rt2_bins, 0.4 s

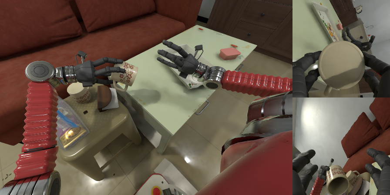R 526 -396 665, 87 41 27, 46 -53 -71, 106, tips 18 -61 146, 18 61 147, -18 61 147, -18 -61 147. L 594 -219 622, -36 -90 -22, -50 -1 87, 71, tips 19 44 146, 18 -43 146, -18 -42 147, -18 44 146. Camera 254 -51 927, 44 -42 -79, -68 -73 0

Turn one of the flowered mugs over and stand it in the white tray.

0 129 132 127 133 131 126 42 128 128 128 128 128 128 128 128 128 128 128 128 135 94 143 105 176 143 142 128 128 128 128 128 128 128 128 128 128 128 128
